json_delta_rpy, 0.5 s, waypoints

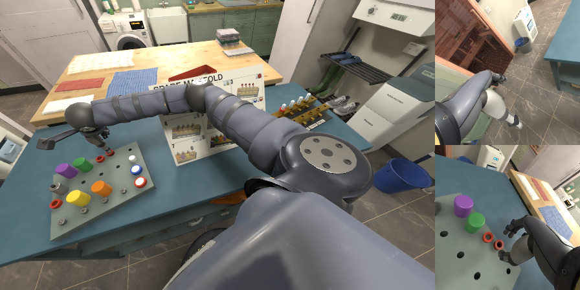R 650 16 73, 0 0 -100, 99 15 0, 39, tips 15 20 124, 24 74 125, 6 73 125, -10 40 66, -22 39 60. L 297 558 239, 0 0 -100, -88 -48 0, 96, tips 15 12 123, 21 -106 124, 4 -106 125, -13 -107 122, -28 -104 102. Base. Head -45 52. Camera 103 -53 522, 43 -43 -79, -71 -70 0

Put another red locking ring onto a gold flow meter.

{"right": {"position": {"x": 0.4, "y": 0.0, "z": -29.6}, "grip": 0.30, "thumb": {"thumb_x": 0.1, "thumb_y": 5.2, "thumb_z": 0.0}, "index": {"index_x": -0.5, "index_y": -4.4, "index_z": 0.0}, "middle": {"middle_x": 0.0, "middle_y": -4.3, "middle_z": 0.0}, "ring": {"ring_x": 0.0, "ring_y": -0.1, "ring_z": -0.4}, "little": {"little_x": 0.5, "little_y": 0.0, "little_z": -0.6}}, "left": {"position": {"x": -1.1, "y": -0.3, "z": -0.5}, "rotation": {"roll": -0.1, "pitch": 0.1, "yaw": -0.5}}, "base": {"forward": 0.1, "left": 0.0, "turn_left": 0.0}}
